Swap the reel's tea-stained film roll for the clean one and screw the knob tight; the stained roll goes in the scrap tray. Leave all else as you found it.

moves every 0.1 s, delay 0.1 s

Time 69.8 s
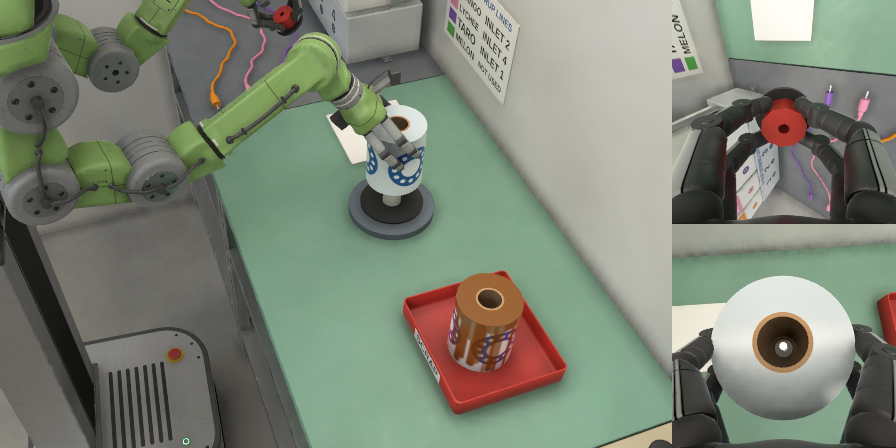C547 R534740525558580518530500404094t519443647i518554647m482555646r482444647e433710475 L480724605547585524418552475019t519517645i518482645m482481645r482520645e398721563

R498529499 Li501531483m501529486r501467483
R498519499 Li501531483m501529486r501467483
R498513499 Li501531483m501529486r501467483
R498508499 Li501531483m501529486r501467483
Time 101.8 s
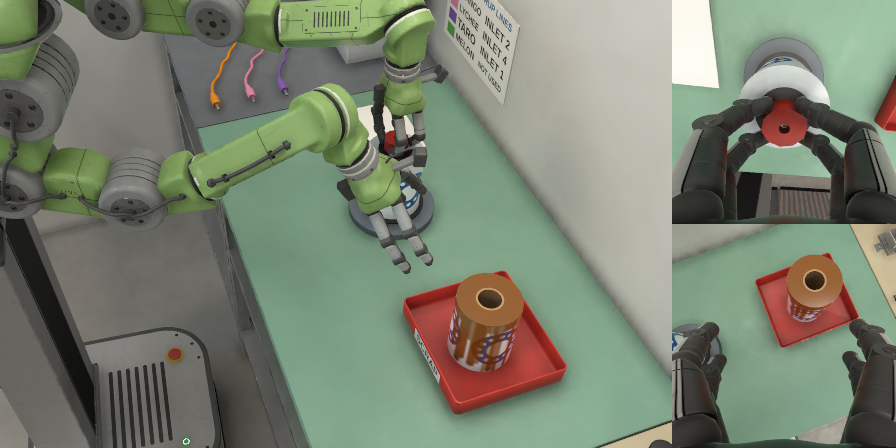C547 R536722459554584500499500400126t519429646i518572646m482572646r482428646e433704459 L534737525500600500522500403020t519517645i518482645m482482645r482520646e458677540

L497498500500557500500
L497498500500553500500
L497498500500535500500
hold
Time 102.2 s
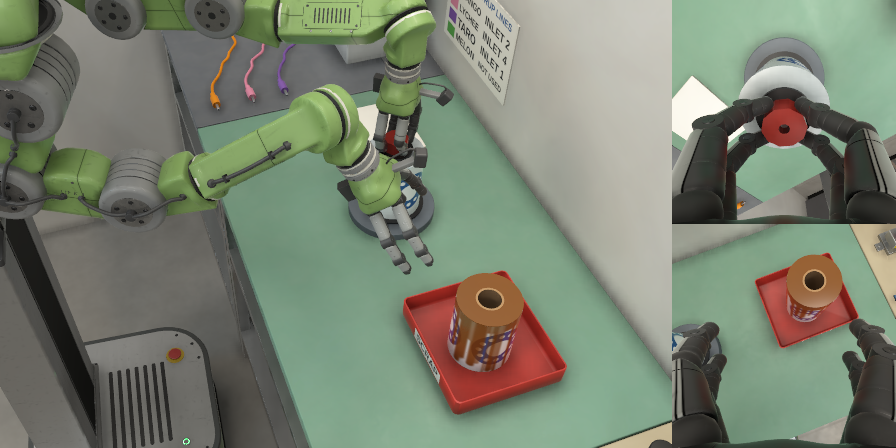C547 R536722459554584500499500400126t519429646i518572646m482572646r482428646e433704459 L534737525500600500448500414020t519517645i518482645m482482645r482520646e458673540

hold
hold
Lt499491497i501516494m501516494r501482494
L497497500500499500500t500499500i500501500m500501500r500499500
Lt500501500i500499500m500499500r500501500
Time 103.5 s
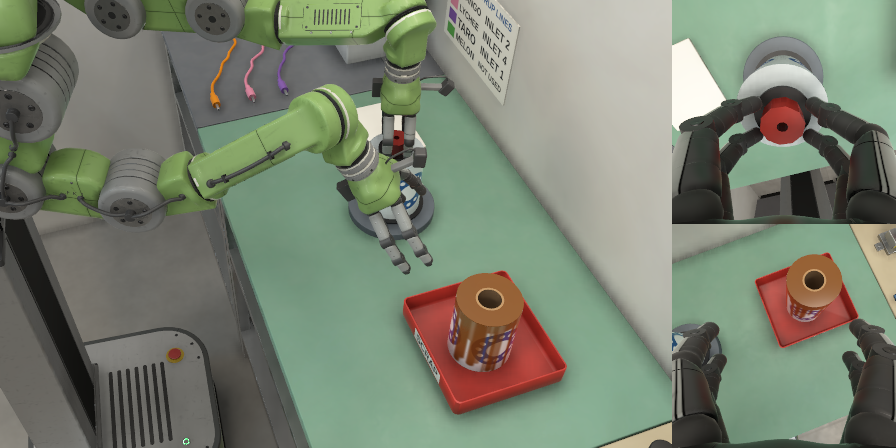C547 R536722459554584500499500400126t519429646i518572646m482572646r482428646e433704459 L534737525500600500517500401043t519529647i518470646m482469647r482530646e458677540

L498500501500443499500t499501500
L498500501500443500500
L498499501500443500500
L498499501500443500500
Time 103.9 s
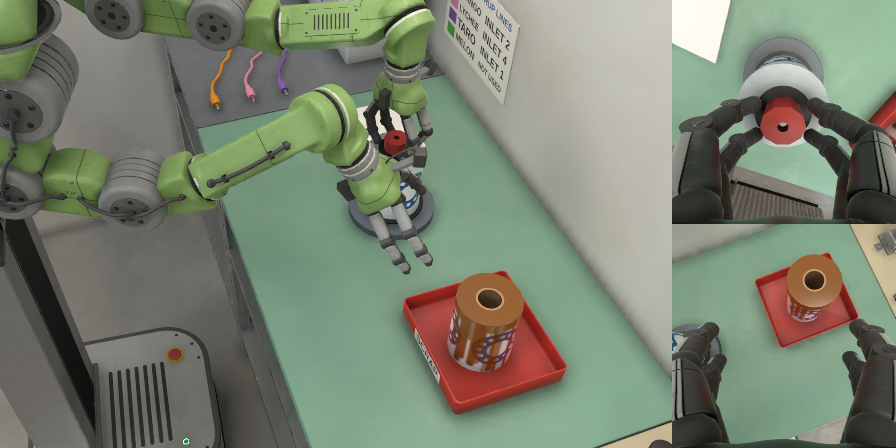C547 R536722459554584500499500400126t519429646i518572646m482572646r482428646e433704459 L534737525500600500584500445044t518530647i518470646m482470647r482530646e458681540

L498499501500443500500
L498499501500443500500
L497499501500443500500
L497499501499444500500
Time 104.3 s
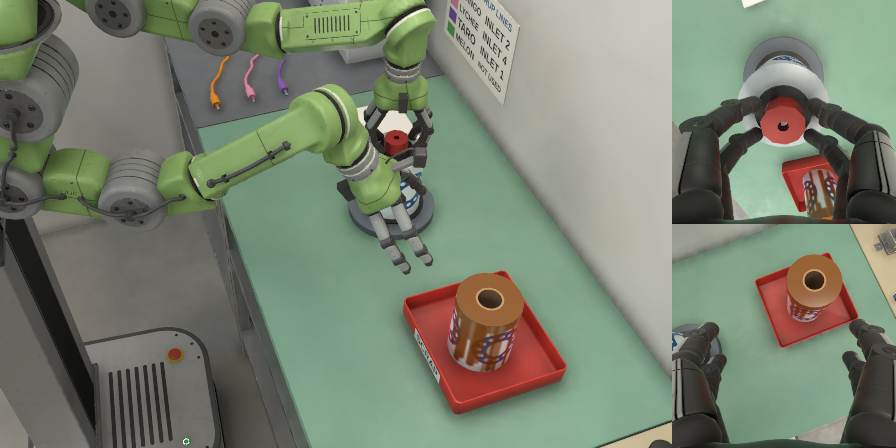C547 R536722459554584500499500400126t519429646i518572646m482572646r482428646e433704459 L534737525500600500597500523044t518530647i518470646m482470647r482530646e458683540

L498499501500444500500
L498499501500443500500
L498499501500443500500
L498499501500443500500
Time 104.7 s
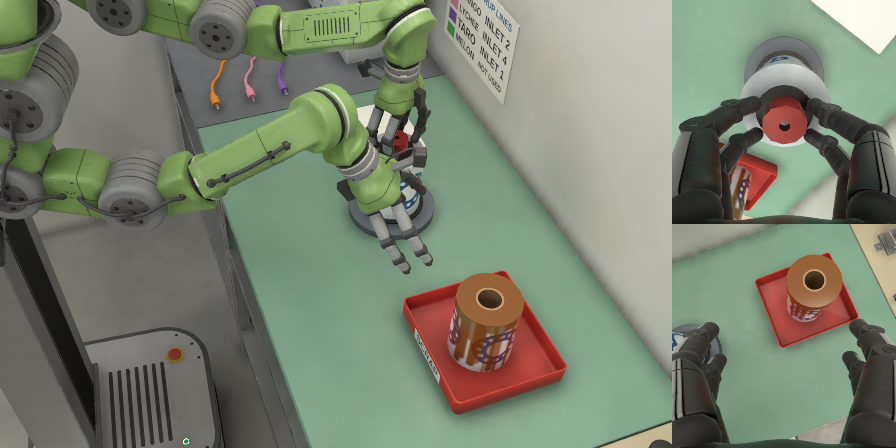C547 R536722459554584500499500400126t519429646i518572646m482572646r482428646e433704459 L534737525500600500550500587044t518530647i518470646m482470647r482530646e459685540

L498499501500443500500
L498498501500443500500
L498499501499443500500
L498499501499443500500
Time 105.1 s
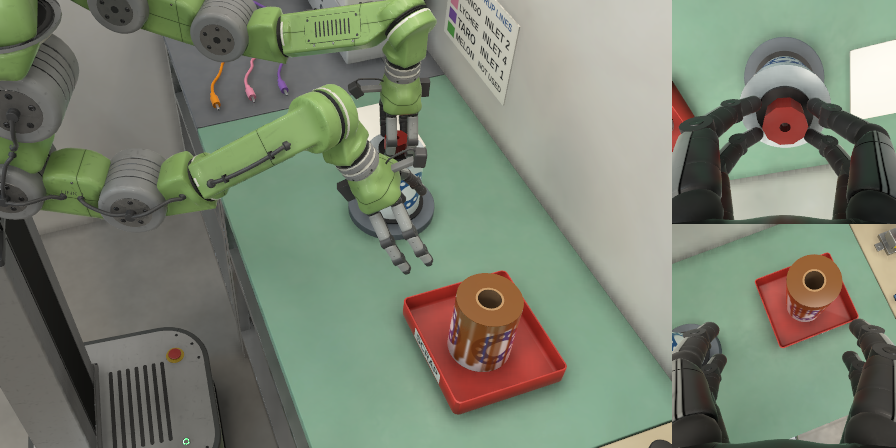C547 R536722459554584500499500400126t519429646i518572646m482572646r482428646e433704459 L534737525500600500471500596044t518530647i518470646m482470647r482530646e459686540

L498499501500444500500
L498499501500443500500
L498499501500443500500
L497499501500443500500
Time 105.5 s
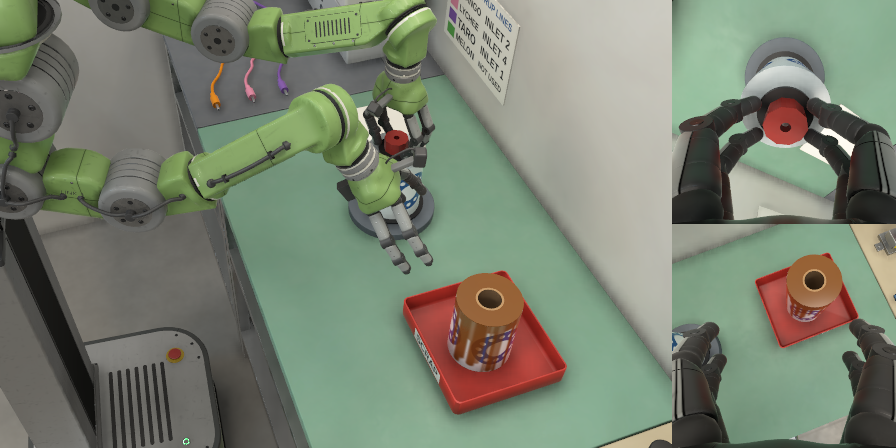C547 R536722459554584500499500400126t519429646i518572646m482572646r482428646e433704459 L534737525500600500411500545044t518530647i518470646m482470647r482530646e459686540

L498498501500447500500
L497499501500466500500
L498499501500486500500
hold
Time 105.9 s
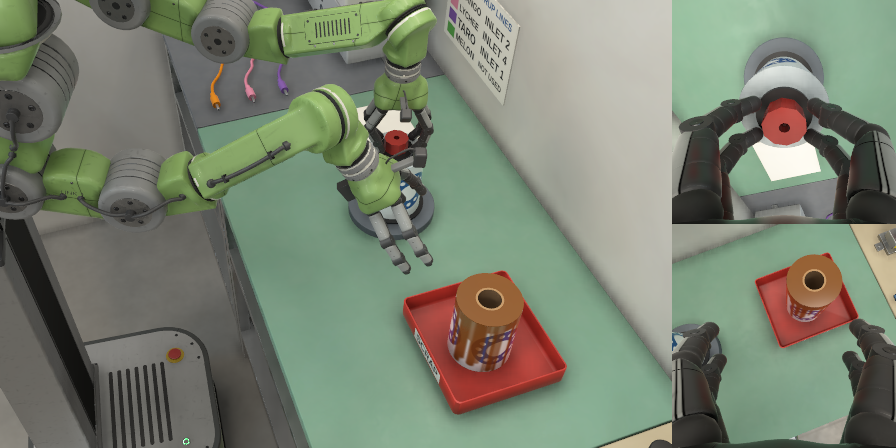C547 R536722459554584500499500400126t519429646i518572646m482572646r482428646e433704459 L534737525500600500400500495044t518530647i518470646m482470647r482530646e459686540

hold
L497499501500501499500t500497500i500503500m500503500r500497500
L498499501500502499500t500492500i500508500m500509500r500492500
L498499501t500488500i500512500m500512500r500488500
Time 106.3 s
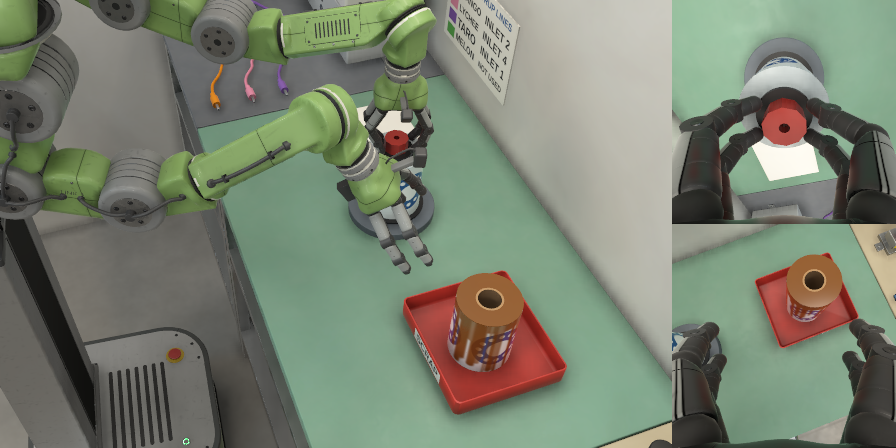C547 R536722459554584500499500400126t519429646i518572646m482572646r482428646e433704459 L534737525500600500400500496038t518527647i518473646m482473647r482527646e459687540

L498499501500502500500t500488500i500512500m500512500r500488500
L498499501500503500500t500497499i500504499m500505498r500496499
L498499501500507500500t500490495i500514494m500518492r500484493
L498499501500524500500t500481490i500527486m500531484r500471485
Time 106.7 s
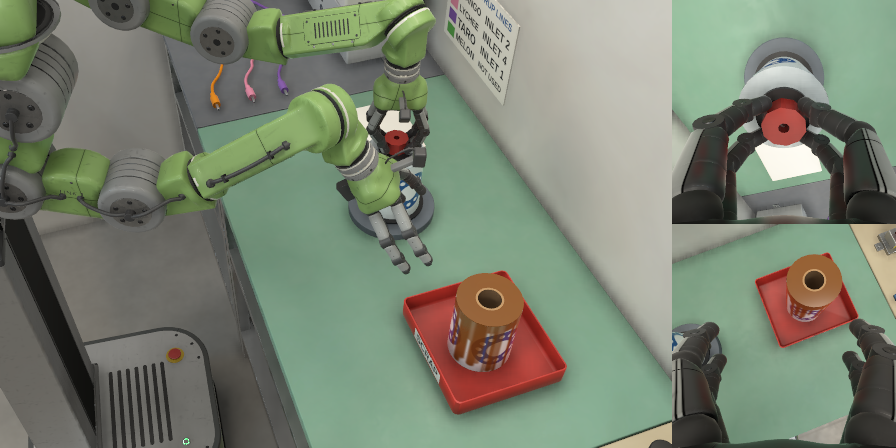C547 R536722459554584500499500400126t519429646i518572646m482572646r482428646e433704459 L534737525500600500400500502024t518520646i518481646m482479647r482521646e459687539

L498499501500542500500t500477488i500532483m500535481r500466482
L498498501500552500500t500478489i500530484m500534482r500468483
L498497501500555499500i500529485m500533483
L498497501500555499500t499479490r500468484
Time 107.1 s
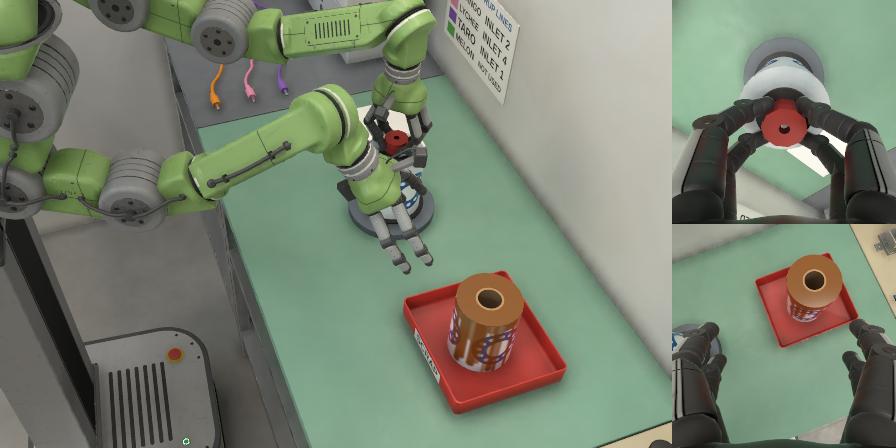C547 R536722459554584500499500400126t519429646i518572646m482572646r482428646e433704459 L534738525500600500423500564019t520518645i518483645m482481645r482519645e459687540

L499497501500554500500
L499497501500555500500
L499497501500555500500
L499497501500554500500
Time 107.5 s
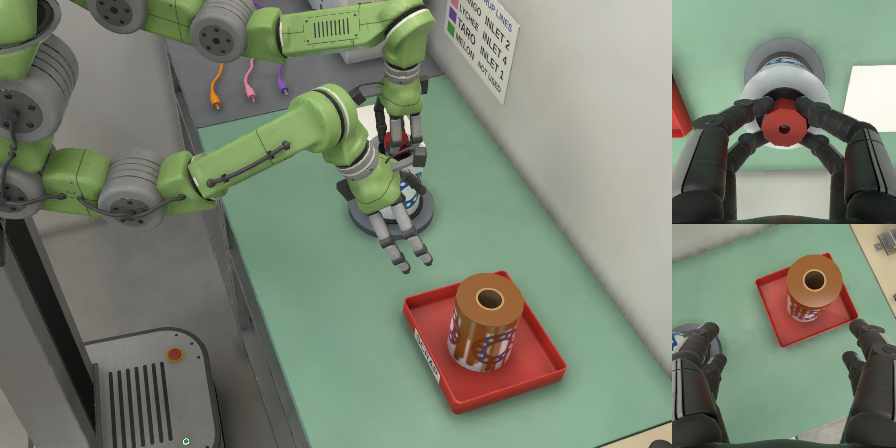C547 R536722459554584500499500400126t519429646i518572646m482572646r482428646e433704459 L534738525500600500490500600019t520518645i518483645m482481645r482519645e459686540

L499497501500555500500
L499497500500555499500
L499497500500555499500
L499497500500554500500
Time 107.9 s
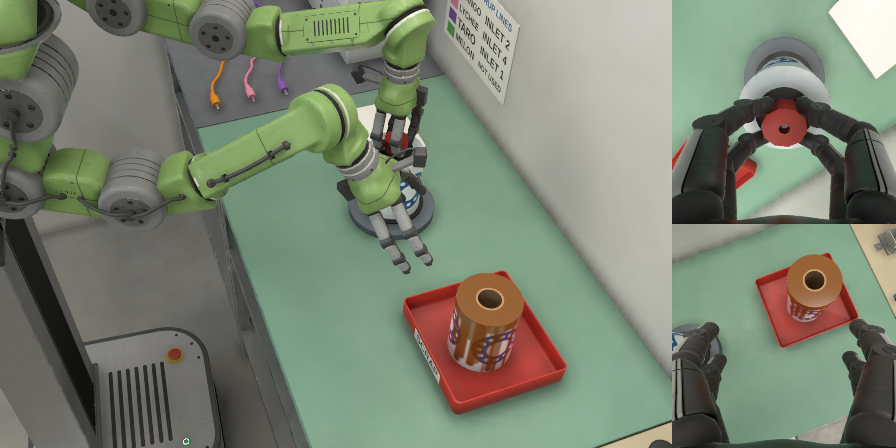C547 R536722459554584500499500400126t519429646i518572646m482572646r482428646e433704459 L534738525500600500563500578019t520518645i518483645m482481645r482519645e458685540

L499497500500554500500
L499497500500555499500
L499497500500555499500
L499497499500555500500
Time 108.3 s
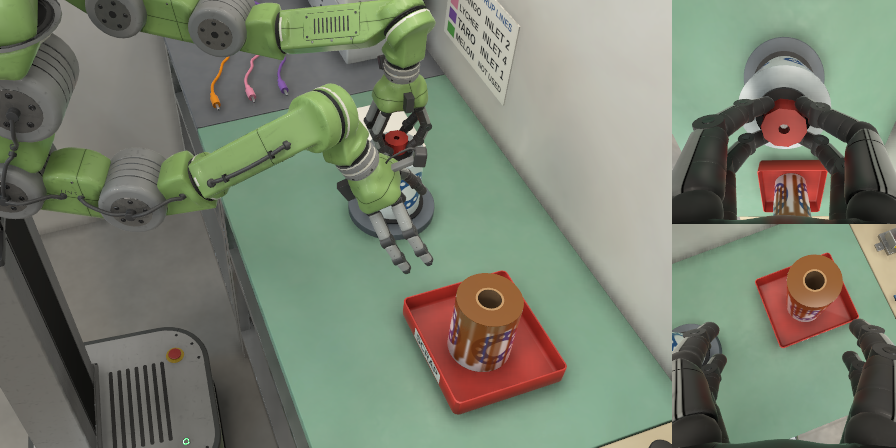C547 R536722459554584500499500400126t519429646i518572646m482572646r482428646e433704459 L534738525500600500599500511019t520518645i518483645m482481645r482519645e458683540

L499497499500554500500
L498497499500555499500
L498497499500551499500
L498497499500533499500t498480491i501529486m501533483r501468484
